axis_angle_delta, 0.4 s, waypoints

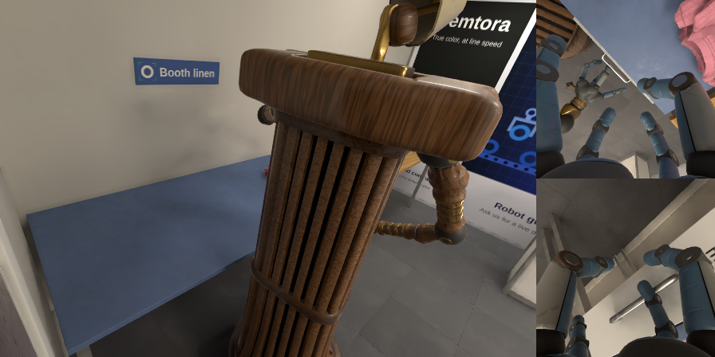R 517 87 676, 12 66 -74, 13 73 67, 45, tips 0 -37 179, 50 0 179, 12 28 174, -129 0 171. L 540 201 1034, 0 0 -100, 11 99 0, 55, tips 0 37 179, 116 0 177, 0 -37 179, -50 0 179. Base. Camera -841 -254 1703, 75 47 -47, 59 -79 14

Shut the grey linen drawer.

right position: 0.3 1.3 -0.1; rotation: -0.96 -0.11 -0.26 0.2; gripper: 4.9; index: 0.0 0.0 0.0; middle: 0.0 0.3 0.1; ring: 0.0 0.0 0.0
left position: 0.0 0.0 0.0; gripper: 5.4; thumb: 0.0 0.0 0.0; index: 0.0 0.0 0.0; middle: 0.0 0.0 0.0; ring: 0.0 0.0 0.0
base: 0.0 0.0 0.0
